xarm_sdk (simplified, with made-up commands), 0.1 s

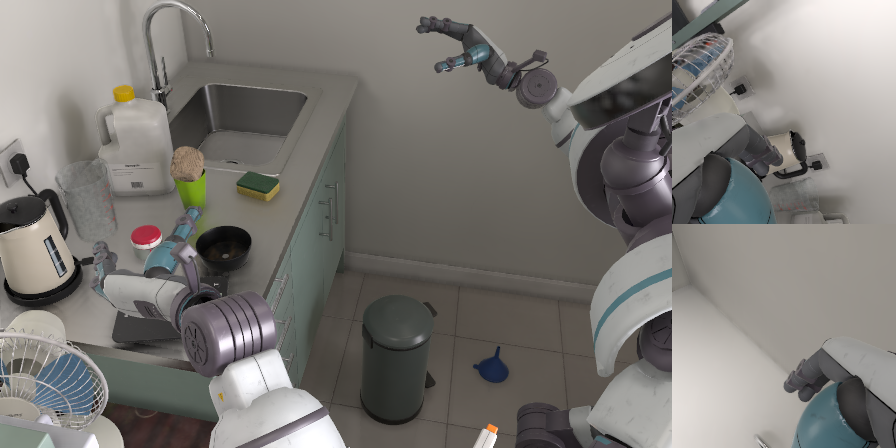R 471 -656 1042, 90 43 10, 37 -86 35, 117, tips 21 -11 153, 30 126 155, 6 127 154. L 798 107 1040, 34 -94 0, -87 -32 39, 119, tips 21 13 152, 30 -130 154, 6 -130 154. Camera 392 726 1599, 17 -77 -61, -98 -21 0
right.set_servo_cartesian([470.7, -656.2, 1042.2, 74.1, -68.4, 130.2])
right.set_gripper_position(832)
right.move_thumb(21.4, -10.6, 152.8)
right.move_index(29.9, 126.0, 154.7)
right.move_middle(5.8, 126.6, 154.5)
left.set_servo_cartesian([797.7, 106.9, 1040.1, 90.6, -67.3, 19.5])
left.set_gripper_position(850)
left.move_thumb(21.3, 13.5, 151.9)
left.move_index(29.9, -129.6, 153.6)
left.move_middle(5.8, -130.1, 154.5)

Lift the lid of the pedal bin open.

right.set_servo_cartesian([470.8, -672.9, 1015.9, 76.4, -67.7, 123.5])
right.set_gripper_position(701)
right.move_thumb(21.4, 0.4, 152.8)
right.move_index(29.9, 116.0, 154.7)
right.move_middle(5.8, 115.6, 154.5)
left.set_servo_cartesian([797.8, 106.9, 1039.9, 90.6, -67.3, 19.4])
